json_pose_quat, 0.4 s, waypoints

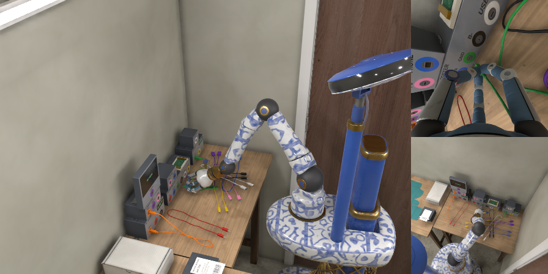R 621 -102 876, 79 -10 -61, -60 9 -79, 2, tips 0 -5 144, 10 4 146, -11 4 146. Base. Camera 140 1453 2189, 20 -82 -54, -98 -21 -4
{"arm": {"position": [0.621, -0.102, 0.876], "rotation": [0.295, -0.588, 0.678, -0.327], "gripper": 0.002, "thumb": [0.000, -0.005, 0.144], "index": [0.010, 0.004, 0.146], "middle": [-0.011, 0.004, 0.146]}, "base": [0.000, 0.000, 0.000]}

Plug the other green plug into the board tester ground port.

{"arm": {"position": [0.625, -0.103, 0.874], "rotation": [0.296, -0.588, 0.678, -0.327], "thumb": [0.000, -0.002, 0.143], "index": [-0.014, -0.002, 0.131], "middle": [0.013, -0.002, 0.131]}, "base": [0.001, 0.000, -0.001]}
